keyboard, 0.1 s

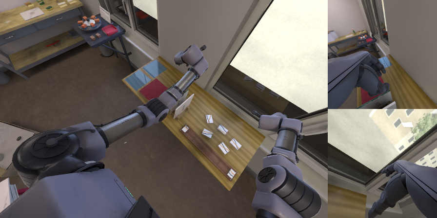R 652 646 213, 36 93 -1, 85 -32 41, 96, tips 15 -12 123, 26 105 124, 5 106 125, -16 106 122, -40 102 103. L 141 529 587, 31 92 24, 61 0 -79, 28, tips 15 -26 124, 22 -68 125, 5 -68 125, -11 -40 66, -27 -37 60. Base. Camera 985, 0 91 42, 100 0 0

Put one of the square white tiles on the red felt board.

B -18 -16 1.1
